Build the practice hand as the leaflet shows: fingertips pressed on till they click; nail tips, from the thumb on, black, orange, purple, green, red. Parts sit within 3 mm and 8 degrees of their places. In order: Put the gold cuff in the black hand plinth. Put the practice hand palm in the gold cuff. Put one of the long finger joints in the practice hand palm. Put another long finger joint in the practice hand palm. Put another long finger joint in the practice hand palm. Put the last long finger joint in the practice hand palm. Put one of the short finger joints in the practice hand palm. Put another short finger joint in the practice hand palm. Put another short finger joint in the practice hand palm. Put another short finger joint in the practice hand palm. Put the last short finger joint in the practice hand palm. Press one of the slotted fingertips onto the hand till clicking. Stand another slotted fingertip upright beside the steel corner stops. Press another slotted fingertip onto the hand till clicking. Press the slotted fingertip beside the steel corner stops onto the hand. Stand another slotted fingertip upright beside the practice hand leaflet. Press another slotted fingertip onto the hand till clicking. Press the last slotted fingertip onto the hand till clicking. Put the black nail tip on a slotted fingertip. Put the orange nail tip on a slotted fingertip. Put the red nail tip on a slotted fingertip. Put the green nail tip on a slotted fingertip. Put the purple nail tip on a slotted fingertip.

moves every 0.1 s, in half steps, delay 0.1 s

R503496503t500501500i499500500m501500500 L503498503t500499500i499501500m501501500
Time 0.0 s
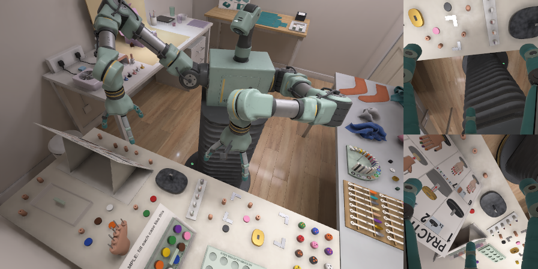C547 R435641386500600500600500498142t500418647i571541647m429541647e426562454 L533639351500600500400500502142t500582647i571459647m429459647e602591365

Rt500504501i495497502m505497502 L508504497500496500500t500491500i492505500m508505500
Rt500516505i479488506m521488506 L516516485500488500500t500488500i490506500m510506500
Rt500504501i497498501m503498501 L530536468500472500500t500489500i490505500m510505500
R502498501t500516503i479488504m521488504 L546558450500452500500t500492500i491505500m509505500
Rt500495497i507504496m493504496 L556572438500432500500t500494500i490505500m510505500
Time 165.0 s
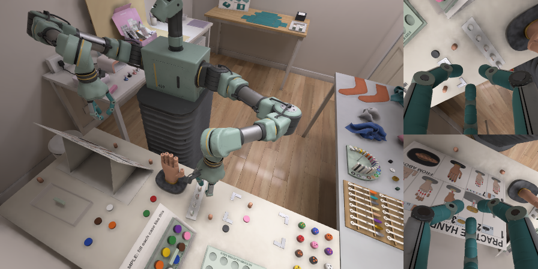C547 R413631393499600501585501448023t500480646i517510646m483510646e361575443 L515664339496600498409498542028t500522647i519489647m481489646e575610379

B495445553
B496449550
B496458542
B497471529
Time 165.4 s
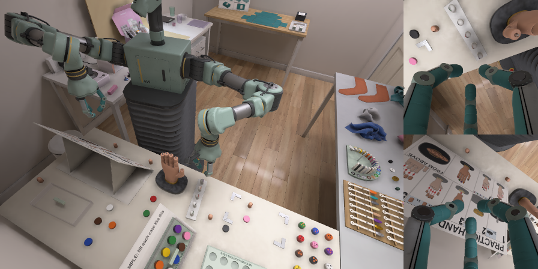C547 R404631396501600500592499461023t500480646i517510646m483510646e347575435 L513662358498600497404499528028t500522647i519489647m481489646e569610405

B499488513
hold
hold
hold
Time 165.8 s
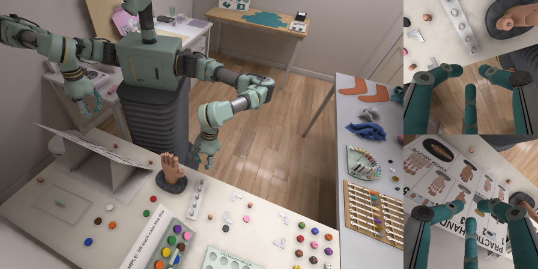C547 R403631394500600500594500466023t500480646i517510646m483510646e344575432 L514663363498600497403499523028t500522647i519489647m481489646e567611414

hold
hold
hold
hold
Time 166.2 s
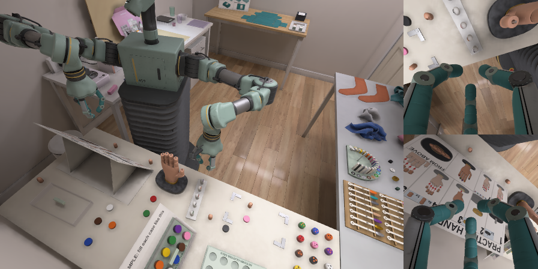C547 R404631395500600500594500466023t500480646i517510646m483510646e344575432 L515663363498600497403498523028t500522647i519489647m481489646e567611414

hold
hold
hold
hold
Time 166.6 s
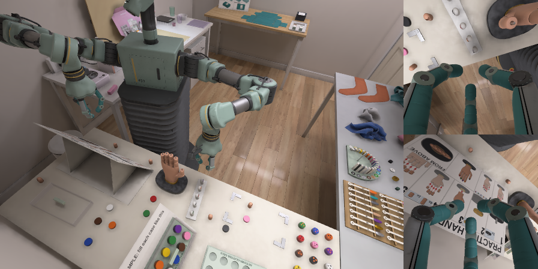C547 R404631394500600500594500466023t500480646i517510646m483510646e344575432 L515663363497600497403498523028t500522647i519489647m481489646e567611414

hold
R497502503 L497500503
R499512502e503516497 L499510502e495514496
R499528502e503532497 L499526502e495530496
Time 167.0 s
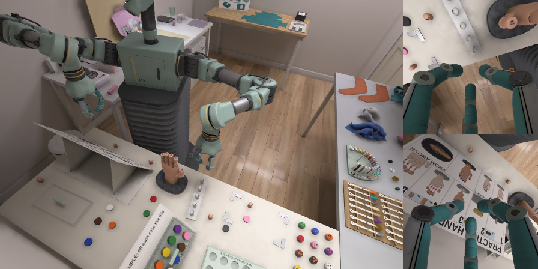C547 R403631395500600500594500466023t500480646i517510646m483510646e344575432 L515663363498600497403498523028t500522647i519489647m481489646e567611414

R497546503e501550496 L500546503e495548496
R497560503e500560494 L499558502e498558496
R499562504e500562494 L497562503e498560496
R500556503e501558496 L497556503e497558497
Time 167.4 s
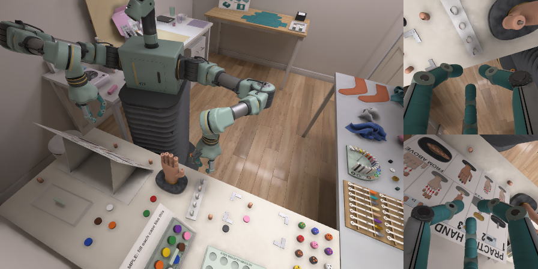C547 R403638394500600500594500466023t500480646i517510646m483510646e344581432 L515670363498600497403498523028t500522647i519489647m481489646e567617414

R500552503e503556497 L497552503e497554497
R497550503e501554498 L500548503e495554496
R497550503e501554498 L499548502e495554496
R497550503e501554498 L499548502e495554496
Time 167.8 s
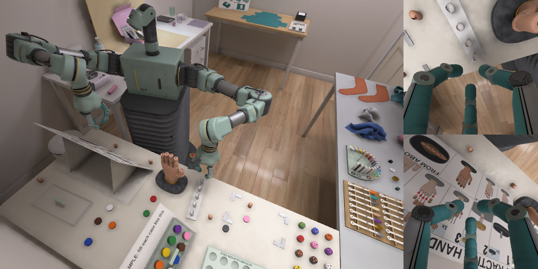C547 R404647395500600500594500466023t500480646i517510646m483510646e344591431 L515680363498600497403498523028t500522647i519489647m481489646e567626414

R499542502e503552500 L497542503e495550496
R499528502e504540501 L497526503e495538496
hold
hold
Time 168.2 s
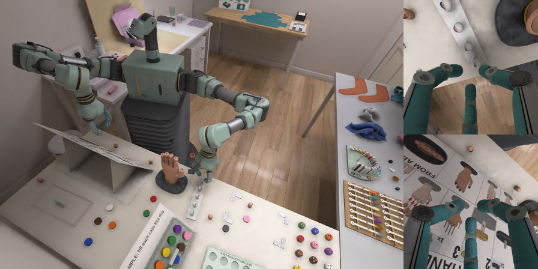C547 R403655394500600500594500466023t500480646i517510646m483510646e344599432 L515687363498600497403498523028t500522647i519489647m481489646e567634414

R499498504
hold
L499500502
hold
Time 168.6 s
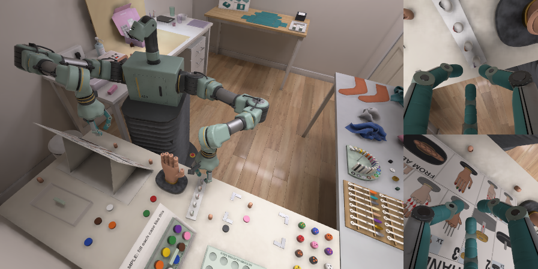C547 R404655395500600500594500466023t500480646i517510646m483510646e344599432 L514688363497600497403498523028t500522647i519489647m481489646e567635414

L503498500500498500500
L518498494500492500500
L537498484500480500500
L565500471501460498500
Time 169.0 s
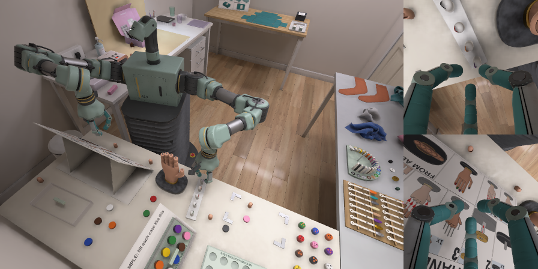C547 R403655395500600500594500466023t500480646i517510646m483510646e344599432 L515688363497600497402498522028t500522647i519489647m481489646e567635414

L588500459501440498500
L603500454501422498500
L607500452501410498500
L604500453501404498500
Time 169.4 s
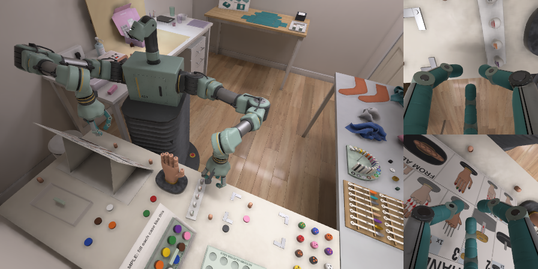C547 R404655395500600500594500466023t500480646i517510646m483510646e344599432 L528688357499600497400498493028t500522647i519489647m481489646e569636416

L604500453501402498500
L604500453503402500500
L604502453503404500500
L606508451503410500500
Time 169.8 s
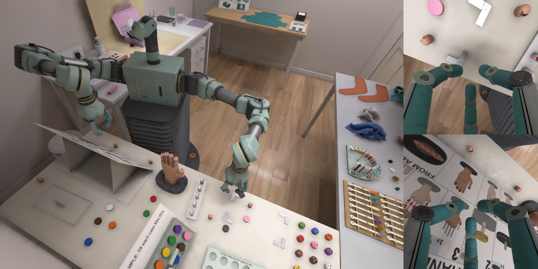C547 R404655395500600500594500466023t500480646i517510646m483510646e344599432 L545689348500600499419499442028t500522647i519489647m481489646e569637416

L600516454501420498500
L578524467501440498500
L552526479498460499500
L526518491
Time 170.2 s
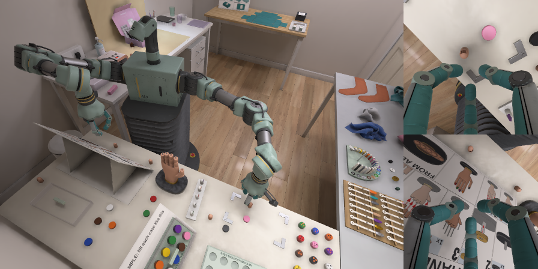C547 R404655394500600500594500466023t500480646i517510646m483510646e344600432 L562691341500600501454500411028t500522647i519489647m481489646e565638411

hold
hold
hold
L497500503
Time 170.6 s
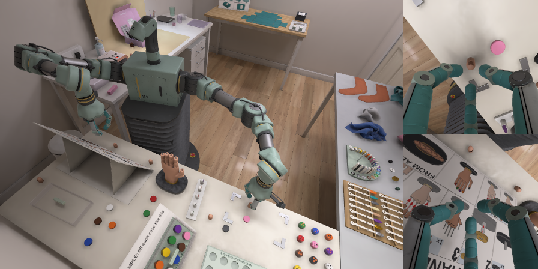C547 R404655395500600500594500466023t500480646i517510646m483510646e344599432 L565694339500600500462500408028t500522647i519489647m481489646e564640410

L496510505500498500500
L498522506
L498532506
L498538506
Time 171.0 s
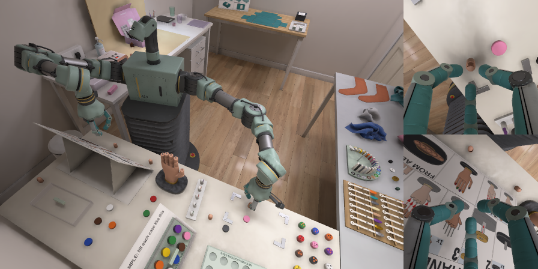C547 R403655395500600500594500466023t500480646i517510646m483510646e344599432 L565697340500600500462500407028t500522647i519489647m481489646e564640410

L497540503
L497538503
L497534503
L497526503t500496500i496502500m503502500
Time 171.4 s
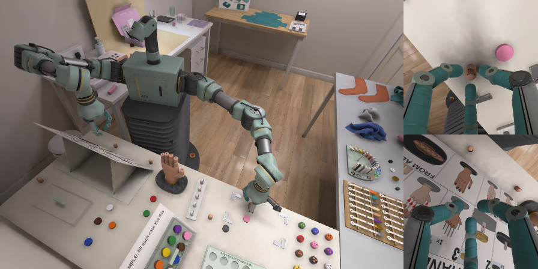C547 R404655395500600500594500466023t500480646i517510646m483510646e344600432 L565703340500600500463500407028t500522647i519489647m481489646e565644411

L497516503t500495500i495503500m504503500
Lt500495500
Lt500495500i495503500m504503500
Lt500495500i495503500m504502500
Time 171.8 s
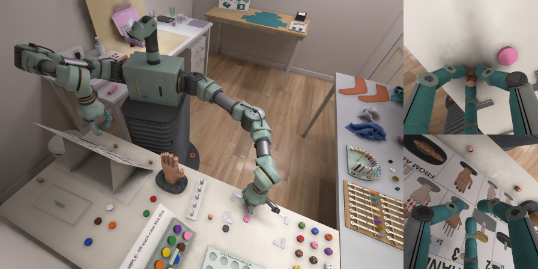C547 R404655395500600500594500466023t500480646i517510646m483510646e344600432 L565707340500600500463500407018t500517647i515491647m484491647e565646411

Lt500495500i495503500m504502500
Lt500499499i497502498m502501499
Lt500496497i493504495m507504496
L500498503t500492496i489506493m511506494
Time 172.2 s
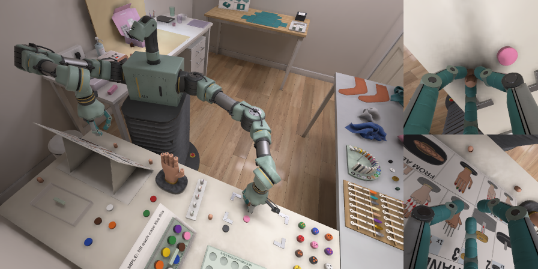C547 R403655395500600500594500466023t500480646i517510646m483510646e344600432 L565707340500600500463500407015t500515647i513493647m486492647e565646411

Lt500491496i489506494m511506494
L497494503
L496478505500496500500
L489458506500492500500
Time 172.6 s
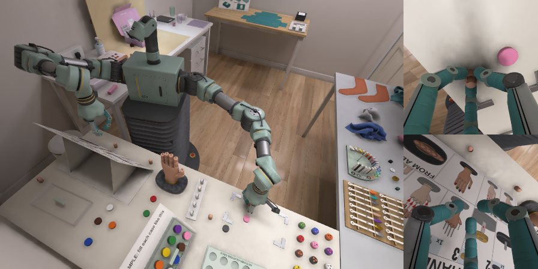C547 R404655394500600500594500466023t500480646i517510646m483510646e344600432 L565707340500600500463500407013t500514646i512493646m486493646e565646411

L464434514500480500500
L436418522500466500500
L411412529501450498500
L396412535501438498500
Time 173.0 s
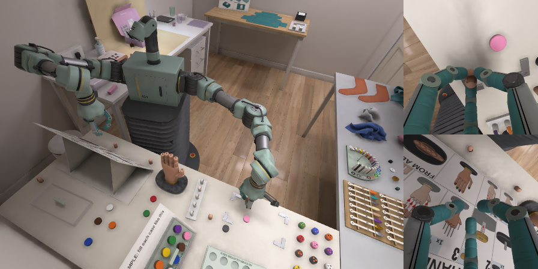C547 R404655395500600500594500466023t500480646i517510646m483510646e344600432 L559697342500600500475500403013t500514646i512493646m486493646e566642412

L386416537500428500500
L382418538500420500500
L381418540500414500500
L382418538500410500500
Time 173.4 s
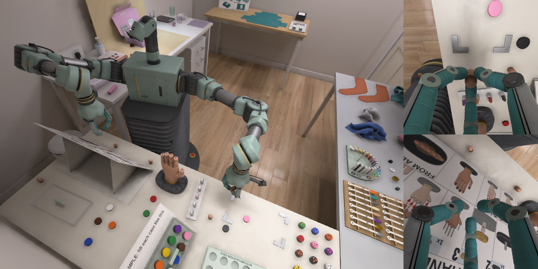C547 R403655395500600500594500466023t500480646i517510646m483510646e344600432 L541683347500600500515500401013t500514646i512493646m486493646e566637412

L382418538500408500500
L382420538500406500500
L382420538502406501500
L381420540502406501500e447452467
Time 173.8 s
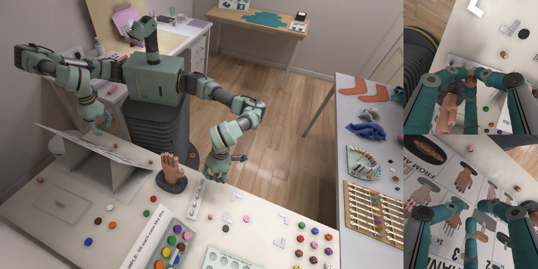C547 R403655395500600500594500466023t500480646i517510646m483510646e344600432 L522670353501600500562499422013t500514646i512493646m486493646e561633409

L381418540500410500500e439444466
L383418541500412500500e434436469
L381418540500418500500e428438470
L384422540500424500500e424440472
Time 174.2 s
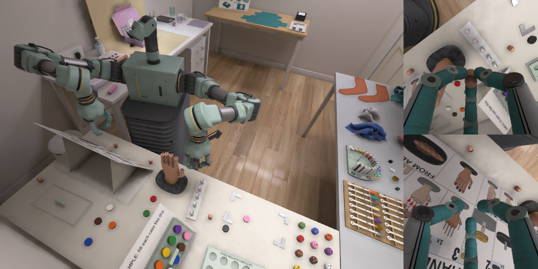C547 R404655395500600500594500466023t500480646i517510646m483510646e344599432 L502658359501600500592499461013t500514646i512493646m486493646e552624403

L388430538500436500500e422444475
L396442535500448500500e426452479
L420468529502462501500e442472482
L446490520500474503500e462496483
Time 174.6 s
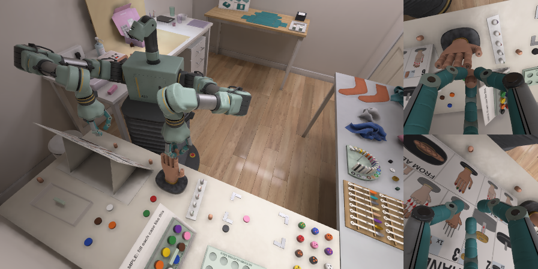C547 R403655395500600500594500466023t500480646i517510646m483510646e344599432 L484647364501600500600499496013t500514646i512493646m486493646e540615399

L472502511
L488504505
hold
L500500503500500500500
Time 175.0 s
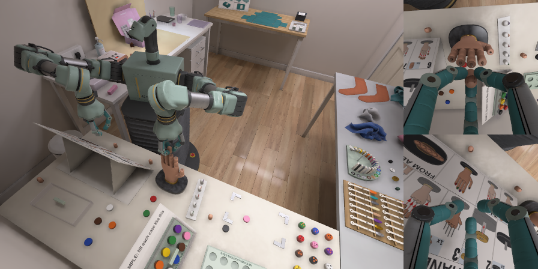C547 R403655394500600500594500466023t500480646i517510646m483510646e344599432 L479647366500600500600500504013t500514646i512493646m486493646e536614398

L500498503
hold
L502500504497498500500t500488494i485509491m517509490
L502504507493498499500t500484491i481512487m521512486
L503510508491498498500i480512487
L502512507
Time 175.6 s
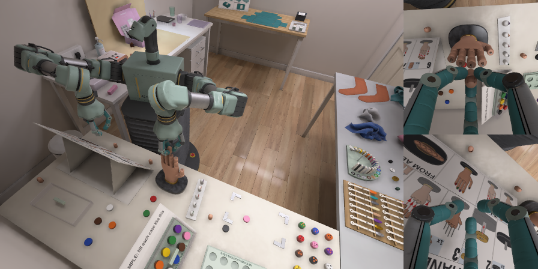C547 R403655395500600500594500466023t500480646i517510646m483510646e344599432 L479647366500600499600500505012t500514646i512493646m487493646e537615398

L502514504496498499500
L500514503
L500514503
L500512503
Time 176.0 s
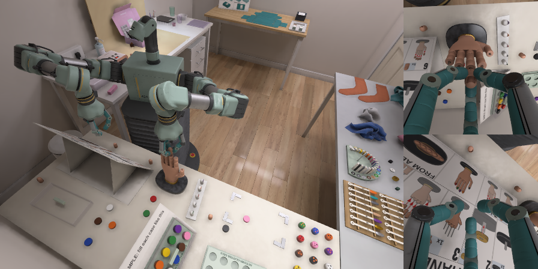C547 R403655395500600500594500466023t500480646i517510646m483510646e344599432 L480650366501600496600499506012t500513646i512493646m487493646e538617397

L500508503
L500508503
hold
hold
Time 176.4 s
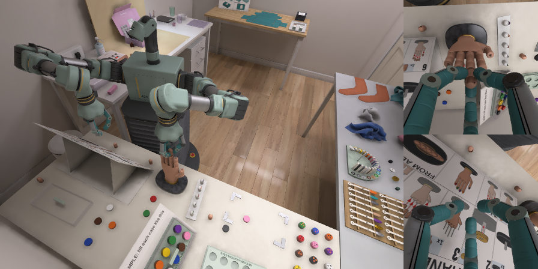C547 R403655395500600500594500466023t500480646i517510646m483510646e344599432 L480652366501600495600499506012t500513646i512493646m487493646e538618397

hold
L502510501502508504500t500478487i472515480m528517479
L502514501502514507500t500477485i471516477m529518476
L502520501503520505500i470516477m530518476
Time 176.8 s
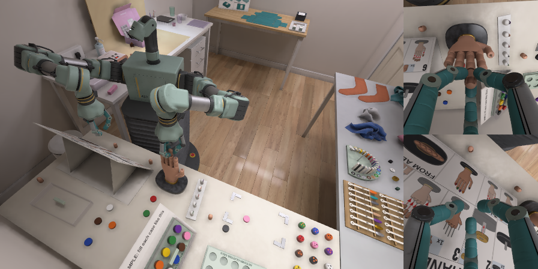C547 R403655395500600500594500466023t500480646i517510646m483510646e344600432 L480652366500600495600501504011t500513646i511494646m487493646e539619397

L500524503503518503500t500477485i471516477
L499522502502502501500
L499520502501484498500
L500516503501472498500i471517476m530517477
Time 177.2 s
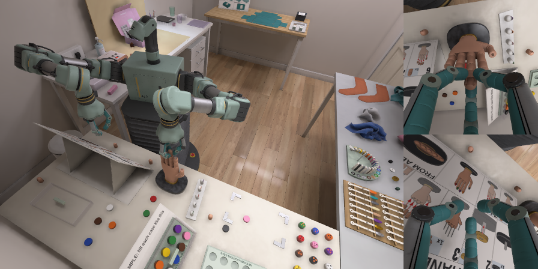C547 R403655395500600500594500466023t500480646i517510646m483510646e344600432 L480654366497600496600503498010t500512645i511494645m487493645e540620397

L500512503501468498500
hold
L500512503503492500500
L500512503503510500500
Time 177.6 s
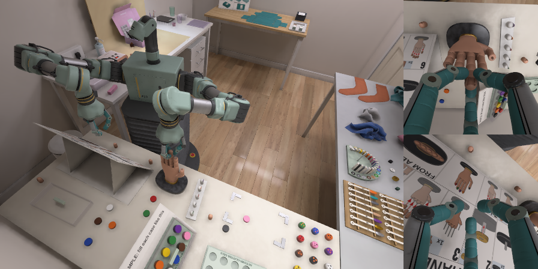C547 R403655395500600500594500466023t500480646i517510646m483510646e344600432 L480654366498600495599503513010t500513645i511495645m487493645e540621397

L500512503501522498500
L499510502501530498500
L499510502501530498500
L502510501500522500500
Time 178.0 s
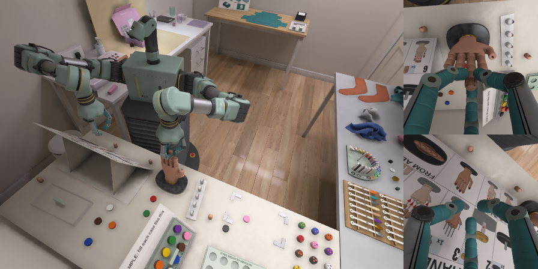C547 R403655395500600500594500466023t500480646i517510646m483510646e344600432 L480654366498600496600502501011t500513645i510494645m486494645e540621397

Li472516478m531515477
hold
Lm532514477
hold
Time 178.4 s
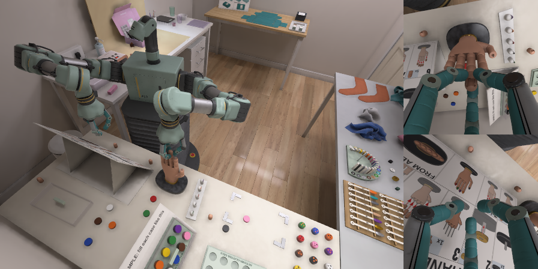C547 R403655395500600500594500466023t500480646i517510646m483510646e344600432 L480654366497600496600503494011t500513645i509493645m485495645e541621397

hold
L499504502i473518479m533513477
L499502502503500500500
L499500502503494500500
L499498502501486498500
L499498502501482498500
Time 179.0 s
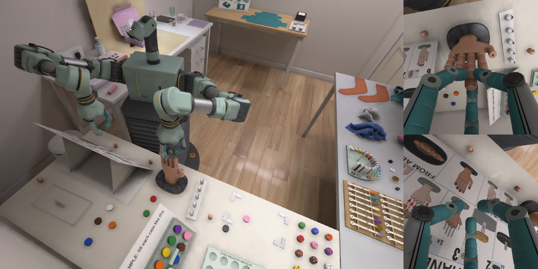C547 R403655395500600500594500466023t500480646i517510646m483510646e344600432 L480654366497600496600503495011t500513645i510493645m486494645e540621397

L500498503500482500500t500482490i478514484m525511484
L500500503500488500500t500494497i491505495m509504496
Lt500501500i500499500m499501500
Lt500502500i501498500m498500500
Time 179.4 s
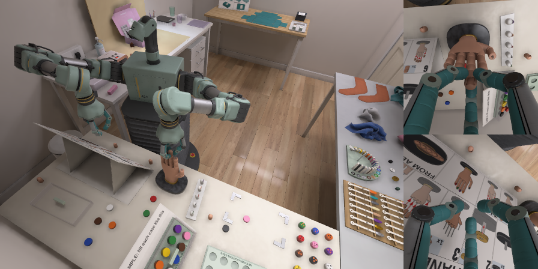C547 R403655395500600500594500466023t500480646i517510646m483510646e344599432 L480654366497600496600503504011t500513645i512494646m486493646e540621397

Lt500503500i502498500m497499500
Lt500504500i502498500m496499500
Lt500507501i506496500m495497500
Lm497497500
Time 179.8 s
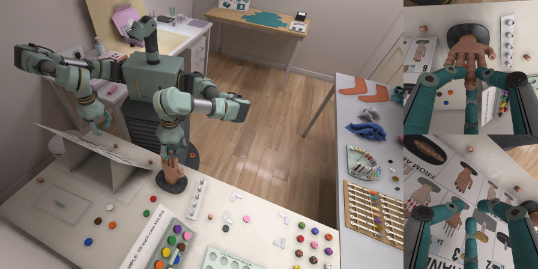C547 R403655395500600500594500466023t500480646i517510646m483510646e344599432 L480654366498600496600503505018t500517645i514492646m483492646e540621397

hold
hold
Lm500499501
Li501500501
Lt500501500
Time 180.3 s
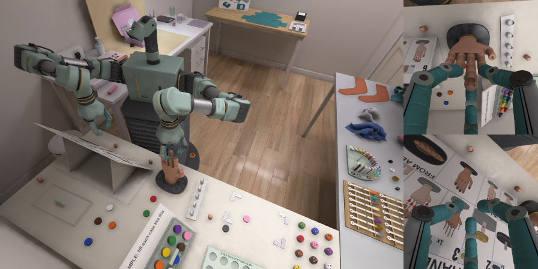C547 R403655395500600500594500466023t500480646i517510646m483510646e344599432 L480654366498600496600503505030t500523646i520489647m480488647e540621397

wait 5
L500498503
hold
hold
L500480503
L499462504i499501499m501501499
L492444509500502500500t500497499i494503498m506503498
L483440517500504500500t500499501i499500500m501500500
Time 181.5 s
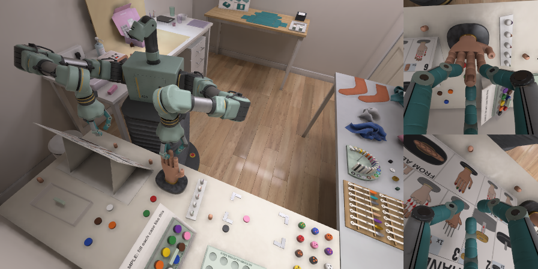C547 R403655394500600500594500466023t500480646i517510646m483510646e344599432 L480651366498600496600503505029t500523646i520489647m480489646e540619397

L463460534501508498500t500496499i494503498m506503498
L443490551501512498500t500500501i502499501m498499501
L425526565501518498500
L417552571501522498500
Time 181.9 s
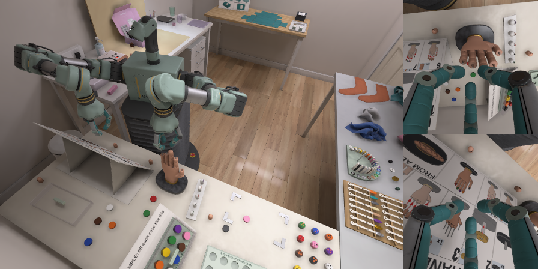C547 R403655395500600500594500466023t500480646i517510646m483510646e344599432 L474646372498600497600502500023t500521646i516490646m484490646e536614397

L416572573501526498500t500501500
L419584573503528500500
L427596566504530498500
L435606560504530498500
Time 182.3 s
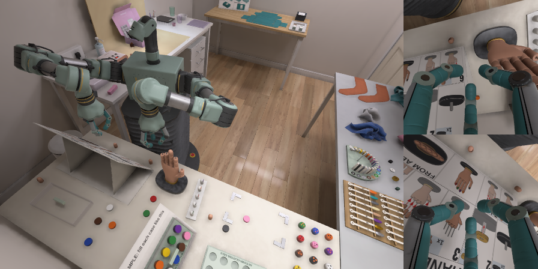C547 R403655395500600500594500466023t500480646i517510646m483510646e344599432 L460658383499600498599501486027t500522647i518489647m481489647e527622391

L446614551501528498500e450596470
L455620543501526498500e457598476
L467622532501524498500
L478618523503520500500
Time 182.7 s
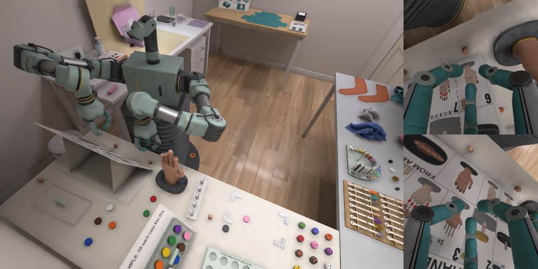C547 R403655395500600500594500466023t500480646i517510646m483510646e344599432 L451677391500600499596500471027t500522647i519489647m481489647e519636386

L488598514502514501500
L495572509500510500500
L499540504
L500518503
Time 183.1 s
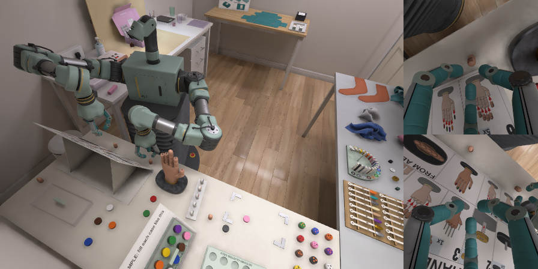C547 R403655395500600500594500466023t500480646i517510646m483510646e344599432 L449693393500600500593500463027t500522647i519489647m481489647e516648385

hold
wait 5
L502496501
hold
hold
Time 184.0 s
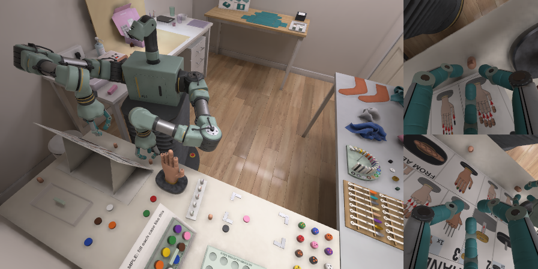C547 R403655395500600500594500466023t500480646i517510646m483510646e344599432 L449694393501600500593499462027t500522647i519489647m481489647e516650385

L503510500500502500500
L504522498
L503534500500504500500
L503538500
L502542501
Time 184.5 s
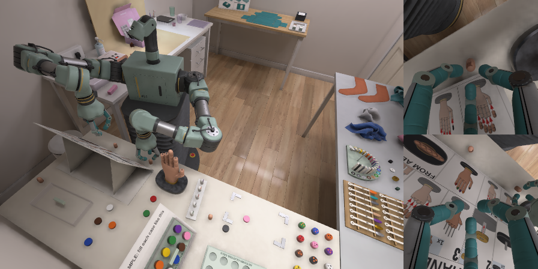C547 R403655395500600500594500466023t500480646i517510646m483510646e344599432 L449697392501600500592499461027t500522647i519489647m481489647e517652385

L502540501
L500536503
L500528503
L500516503
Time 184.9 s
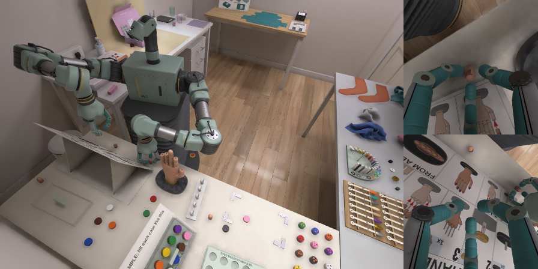C547 R403655395500600500594500466023t500480646i517510646m483510646e344599432 L449704392501600500592499460027t500522647i519489647m481489647e518656386

hold
hold
Lt500496500i496502500m504502500
Lt500495500i495503500m504503500
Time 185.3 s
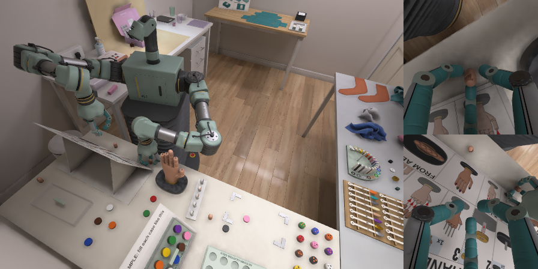C547 R403655395500600500594500466023t500480646i517510646m483510646e344599432 L449706392501600500592500460027t500522647i519489647m481489647e518658386

Lt500495500m505503500
Lt500495500i495503500m505503500
Lt500495500i495503500m505503500
Lt500495500i497501500m501500500
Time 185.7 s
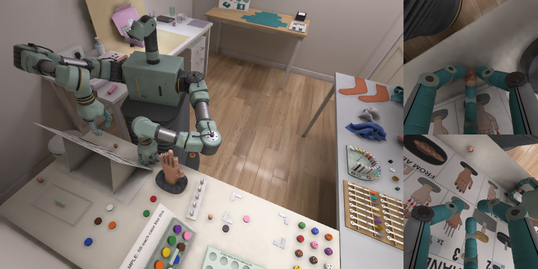C547 R403655395500600500594500466023t500480646i517510646m483510646e344599432 L449706392501600500592499460017t500517647i514492647m486492647e518658386

Lt500498498i496502497m504502497
Lt500495497i491505495m509505495
Lt500492495i488508492m513508492
Li489507494m512507494
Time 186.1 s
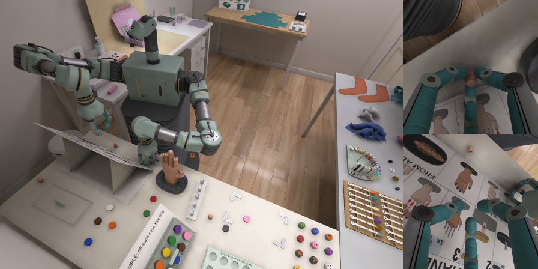C547 R403655395500600500594500466023t500480646i517510646m483510646e344599432 L449706392501600500592499460014t500515646i513493647m487492647e518658386

L502496501m511506494
L502480501
L504460501
L513428500
